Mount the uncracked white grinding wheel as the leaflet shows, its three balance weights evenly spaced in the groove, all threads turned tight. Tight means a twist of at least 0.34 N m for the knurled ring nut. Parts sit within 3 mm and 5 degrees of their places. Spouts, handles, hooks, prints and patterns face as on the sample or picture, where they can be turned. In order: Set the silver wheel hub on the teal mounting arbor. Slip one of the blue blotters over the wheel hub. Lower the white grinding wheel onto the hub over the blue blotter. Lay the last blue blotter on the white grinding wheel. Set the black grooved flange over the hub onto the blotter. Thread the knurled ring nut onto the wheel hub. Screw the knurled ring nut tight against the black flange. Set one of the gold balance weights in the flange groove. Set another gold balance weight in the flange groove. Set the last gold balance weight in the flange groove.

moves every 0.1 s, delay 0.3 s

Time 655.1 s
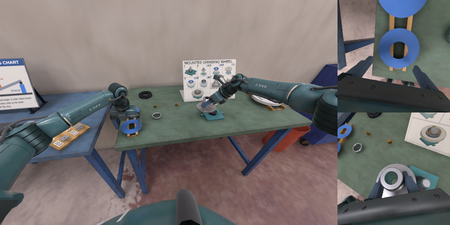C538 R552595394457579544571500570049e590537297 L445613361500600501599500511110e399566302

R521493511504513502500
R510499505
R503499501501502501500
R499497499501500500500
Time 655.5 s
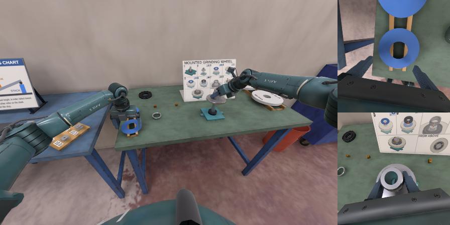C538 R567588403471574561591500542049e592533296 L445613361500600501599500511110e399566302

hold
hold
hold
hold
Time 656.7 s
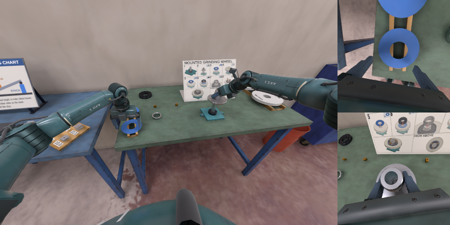C538 R568589404473573563592500539049e592534296 L445613361500600501599500511110e399566302

R499507499
R500508499
R500511498
R500514498
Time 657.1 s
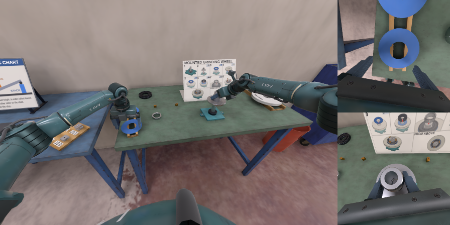C538 R568593405473573563592500539049e591537297 L445613361500600501599500511110e399566302

R500516498
R500516499
R500514499
R500510499
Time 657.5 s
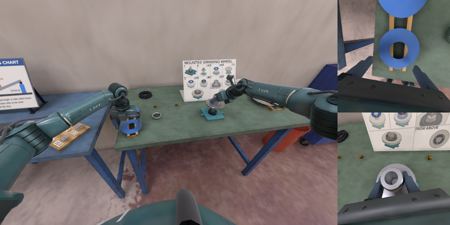C538 R568599405473573563592500539049e590540297 L445613361500600501599500511110e399566302

R500504499
R500500499
hold
hold
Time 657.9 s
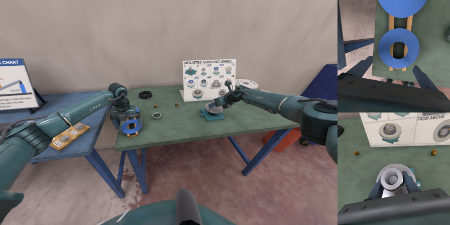C538 R568607405473573563592500539049e588546298 L445613361500600501599500511110e399566302

R500496499
hold
hold
hold
R500496498
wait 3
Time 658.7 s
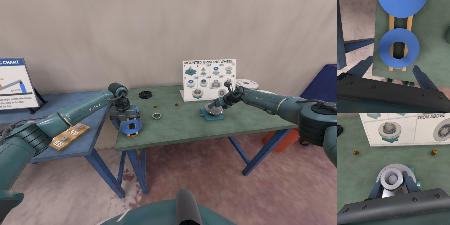C538 R568608406473573563592500539049e588546298 L445613361500600501599500511110e399566302

R500499500500500500515
hold
hold
hold
R500501498500500500508
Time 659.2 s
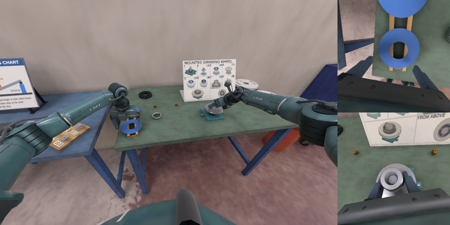C538 R568607406473573563592500539054e588546299 L445613361500600501599500511110e399566302

R501495496
R503487494
R506478488499497497500
R508474480497492494500
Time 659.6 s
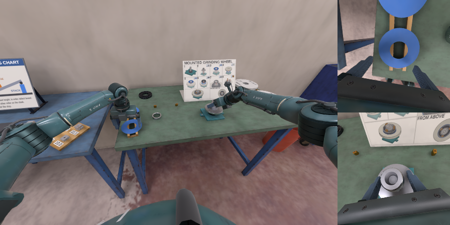C538 R568607406473573563592500539072e589546298 L445613361500600501599500511110e399566302

R513485469494481488500
R517501461491471482500 L500500500
R519511457489464481500
R519513456489460483524
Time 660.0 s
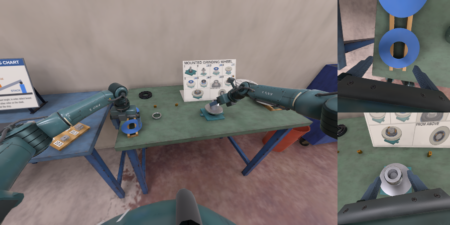C538 R571599401473575561590497544072e595538295 L445613361500600501599500511110e399566302

R519513455489458486500
R519513455489458489500
R519511458490460493500
R517510463491464496500
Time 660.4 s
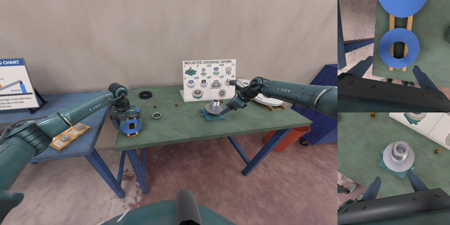C538 R578601384471589536557486581076e602536291 L445613362500600501599500511110e399566302

R512508472493472498500
R508506480495480500500
R505503488496489500500
R503501494498495500500
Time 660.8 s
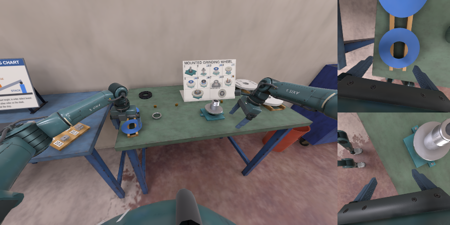C538 R586606367470595507503494600096e604538289 L445613362500600501599500511110e399566302

hold
hold
hold
hold
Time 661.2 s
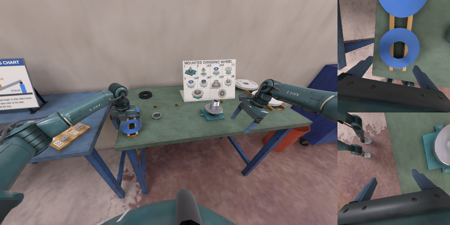C538 R588608361471596496483499599096e604540289 L445613361500600501599500511110e399566302

R500501500
R500502501
hold
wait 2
L502505500
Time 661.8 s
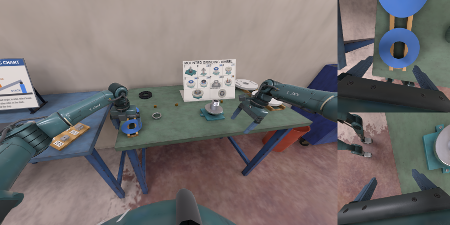C538 R589608361471596496483499599096e604540289 L445613362500600501599500511110e399566302

L503512499
L505517499499500500500
L505517500
L503513503
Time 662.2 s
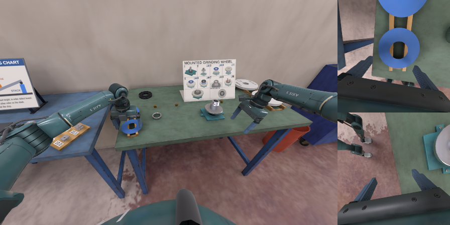C538 R588608361471595496483499599096e604540289 L446615362500600501599500511110e399566302

L500508506
L500503505
L500501503500500500494
hold
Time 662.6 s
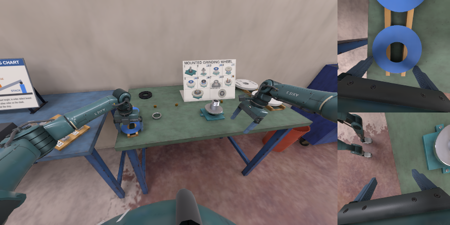C538 R588608361471596496483499599096e604540289 L447621362500600500599500512110e401568302

L499500501
L499500501500500500497
hold
hold
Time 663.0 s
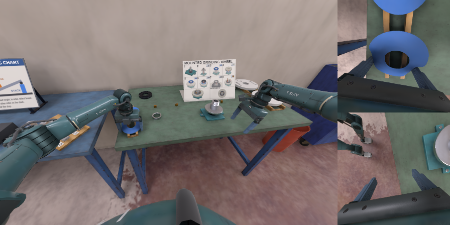C538 R588608361471596496483499599096e604540289 L447621363500600500599500512104e402569303

L500499500
L500492499
L501483497499501500500
L500472488497508501503
L501464477494516502500
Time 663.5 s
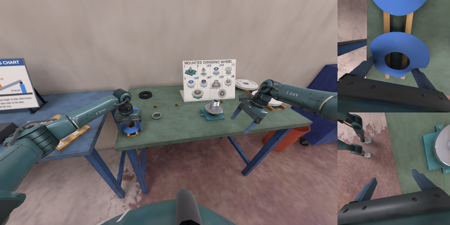C538 R588608361471596496483499599096e604540289 L447621363500600500599500511101e402569303

R500500500 L501460465491523502500e487477499
Re498497502 L501460458489528501497e485468499
L500465460489526501500e486464499
L500474469491520500500e491472499
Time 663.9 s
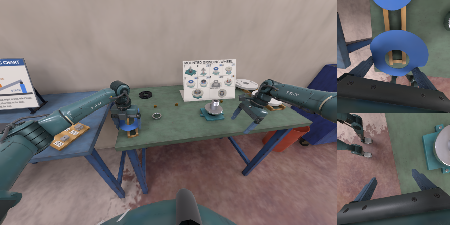C538 R588608361471595496483499599096e604540289 L447609357497600495600502496105e400565303

L500484481494512500500e494480499
L500492491496506500500e498489500
L500497497e499494500
L500499499499500500503e501498501
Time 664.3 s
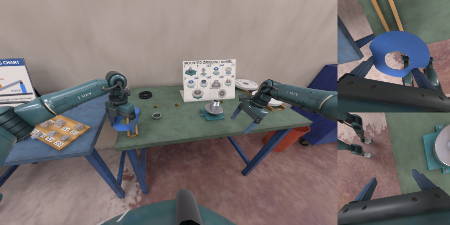C538 R588608361471595496483499599096e603539290 L447596342493598484593501463102e394552303

hold
hold
hold
hold
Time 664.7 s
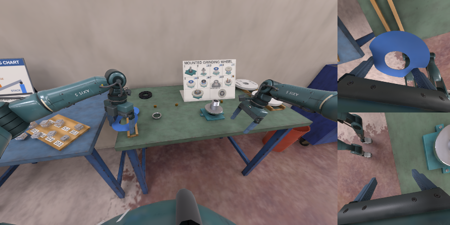C538 R589608361471596496483499599096e604539290 L447595340492598481592500461102e394549303

L500500500500500499497
hold
L500500500500500500496
hold
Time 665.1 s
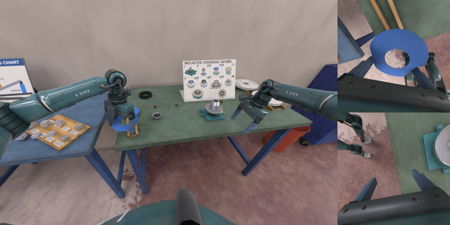C538 R588608361471596496483499599096e604539289 L447595341492598481592500461105e394549303

L500500500500500500503
hold
hold
B501499500
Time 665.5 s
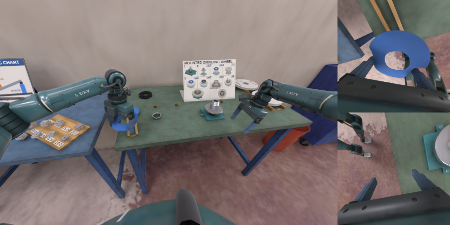C538 R588608361471596496483499599096e603539289 L447595341492598481592500461100e394549303

B503497500
B504496500
B505495500
B505494500
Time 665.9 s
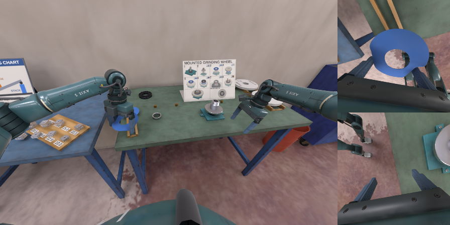C538 R589608361471596496483499599096e603539289 L447595341492598481592500461103e393549303

B506494500
B507493499
B507493499
B507492500
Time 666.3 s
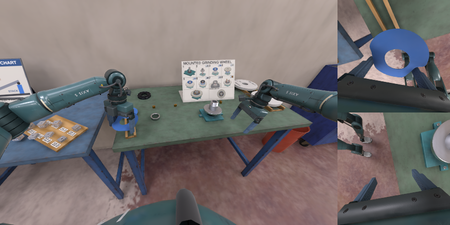C538 R589608361471596496483499599096e603539289 L447595341492598481592500461103e393549302

B507492500
B508493500
B507493500
B506494500
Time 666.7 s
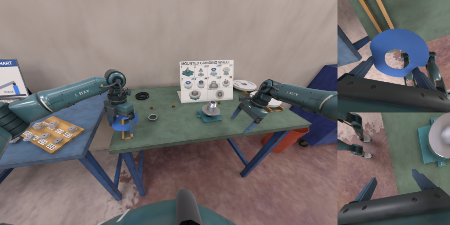C538 R588608361471596496483499599096e603539289 L447595341492598481592500461103e393549302

L500500500 B505494500
B505495499
B504496500
B503498500
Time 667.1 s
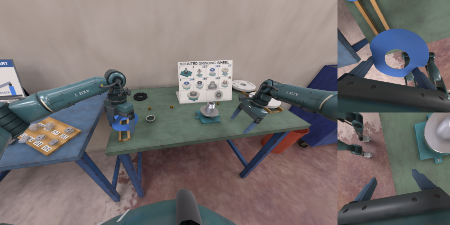C538 R588608361471595496483499599096e603539289 L447595341492598481592500461103e393549302

B502499500
hold
B501499500
B502498500
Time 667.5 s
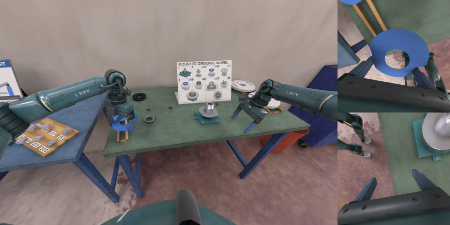C538 R588608361471595496483499599096e603539289 L447595341492598481592500461103e393549303

B503496500
B504495500
B505495500
B506494500
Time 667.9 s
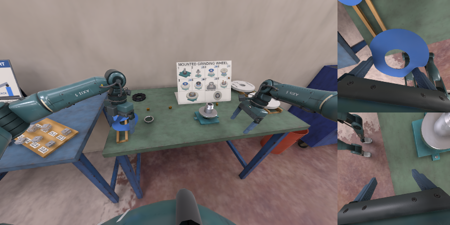C538 R589608361471596496483499599096e603539289 L447595341492598481592500461103e393549303

B506493500
B507493499
B507493499
B508492500
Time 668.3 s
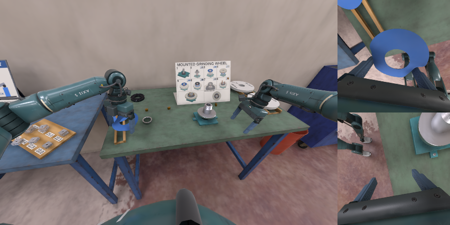C538 R589608361471596496483499599096e603539289 L447595341492598481592500461103e393549302

B508492500
B507493500
B506494500
B506494500
